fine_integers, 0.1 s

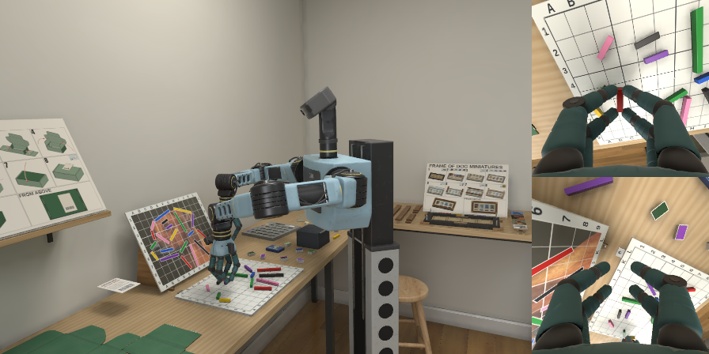R 397 -233 116, 1 2 -100, -97 26 -1, 26, tips 19 -21 131, 19 21 132, -19 20 131, -19 -20 131. L 441 53 63, -1 1 -100, -81 -59 0, 5, tips 18 10 131, 19 -11 131, -19 -10 131, -19 10 131. Base. Camera 530 1320 585, -18 -97 -15, -98 19 -4
39735,-23260,11595,-19021,24716,158,2603,1874,-2087,13141,1857,2136,13152,-1857,2031,13084,-1857,-2032,13086,44082,5253,6345,-27970,14260,232,492,1836,993,13094,1857,-1119,13087,-1857,-1027,13056,-1857,963,13079,0,0,0

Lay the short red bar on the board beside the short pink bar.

39471,-24372,11638,-19100,24814,41,2595,1875,-2110,13139,1857,2113,13147,-1857,1957,13143,-1857,-2042,13081,47710,4662,4684,-28282,13498,-37,0,1834,551,12952,1857,-393,12840,-1857,-255,12767,-1857,194,12787,-5,-8,-1
